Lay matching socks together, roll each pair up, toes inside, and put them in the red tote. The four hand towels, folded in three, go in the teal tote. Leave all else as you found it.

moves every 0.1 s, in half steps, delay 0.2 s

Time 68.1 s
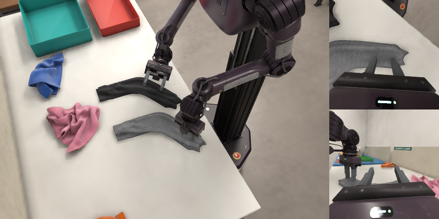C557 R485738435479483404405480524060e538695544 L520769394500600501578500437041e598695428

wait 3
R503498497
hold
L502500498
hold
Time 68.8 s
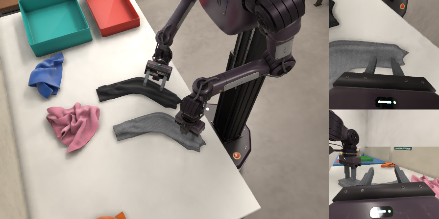C557 R485739434479483404405480524060e538695544 L520769394500600500578500437041e598695428

hold
L502512500498498500500
L504522501
L502516500
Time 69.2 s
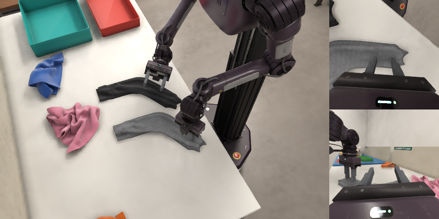C557 R485739434479483404405480524060e538695543 L521770393500600500578500437041e598695428

hold
hold
hold
L502500500
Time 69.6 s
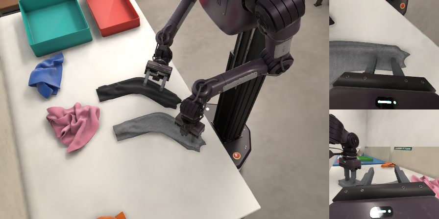C557 R485739434479483404405480524060e538695543 L521773393500600500578500438041e597695430

L502502500
L502502500
L502502500
L502502500
L502502500
L502504500
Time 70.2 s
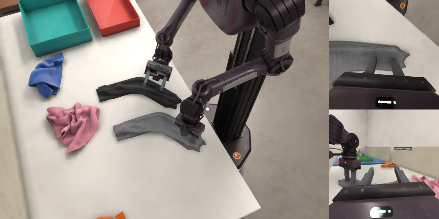C557 R485739434479483404405480524060e538695543 L521773393500600500578500438041e596695430

hold
hold
hold
L502502500500500500497
hold
